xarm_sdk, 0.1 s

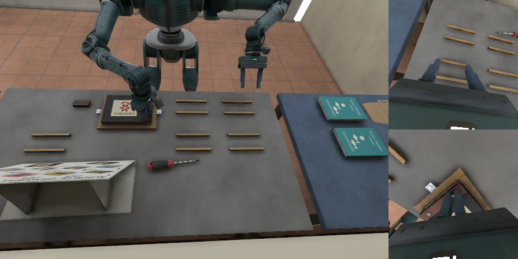R 552 -83 916, 0 -1 -100, 89 -45 0, 8. L 454 366 999, 71 1 -71, 0 -100 -1, 60. Base. Camera 1033 54 1583, -51 8 -85, 4 100 7
right.set_servo_cartesian([551.8, -82.7, 916.3, 179.9, 0.4, 63.1])
right.set_gripper_position(61)
left.set_servo_cartesian([454.1, 365.8, 998.9, -178.9, -45.0, -0.6])
left.set_gripper_position(462)
base.move(0.0, 0.0, 0.0)

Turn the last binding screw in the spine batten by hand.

right.set_servo_cartesian([551.0, -83.0, 915.4, 179.9, 0.4, 62.7])
right.set_gripper_position(0)
left.set_servo_cartesian([454.1, 365.9, 998.8, -178.9, -45.0, -0.6])
base.move(0.0, 0.1, 0.0)
